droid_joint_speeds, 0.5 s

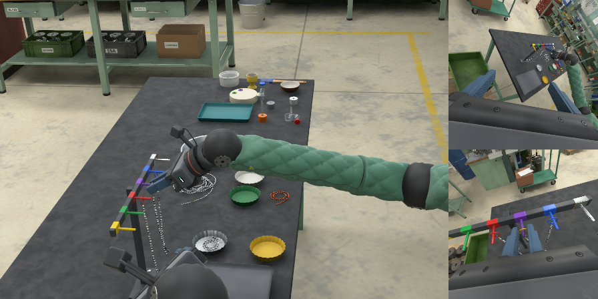R joints 61 21 -54 88 -141 56 23, 1001 49 289, 71 45 -55, 54 -84 0, 19. L joints 12 54 26 144 -108 88 47, 554 400 471, 78 -32 -54, -10 -91 39, 110. Torso joints 740. Camera 0 780 1050, 63 -61 -48, -72 -69 -5

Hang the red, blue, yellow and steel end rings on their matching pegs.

[-0.02, 0.06, 0.01, 0.10, 0.00, 0.04, 0.03, 0.88, 0.00, 0.00, 0.00, 0.00, 0.00, 0.00, 0.00, 0.00, 0.000]
